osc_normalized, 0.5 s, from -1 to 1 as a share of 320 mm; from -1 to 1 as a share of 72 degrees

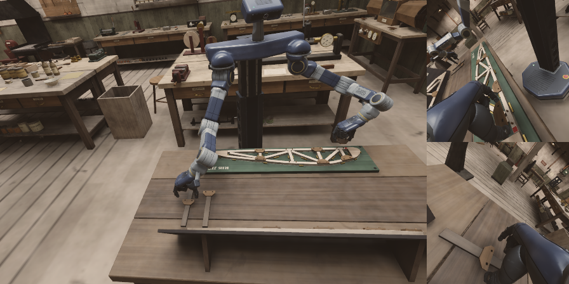R 539 -508 47, 0 0 -100, -33 -95 0, 48, tips 15 4 124, 15 90 125, 7 44 74, -10 41 66, -21 39 59. L 428 306 89, 0 0 -100, 27 96 0, 34, tips 15 -12 124, 15 -77 126, 6 -45 63, -10 -42 56, -22 -42 51. Base. Camera 1238 -440 807, -81 9 -58, 19 98 -10

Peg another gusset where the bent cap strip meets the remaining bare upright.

[-0.003, 0.004, -0.077, 0.000, 0.000, 0.000, 0.02, 0.000, 0.007, 0.000, 0.000, -0.005, 0.000, 0.000, 0.000, 0.000, 0.000, 0.000, 0.000, 0.000, 0.000, 0.000, 0.005, -0.003, -0.074, 0.003, -0.002, -0.003, 0.60, 0.000, 0.000, 0.000, 0.000, 0.000, 0.000, 0.000, 0.000, 0.000, 0.000, 0.000, 0.000, 0.000, 0.000, 0.000, 0.000, 0.000, 0.000]
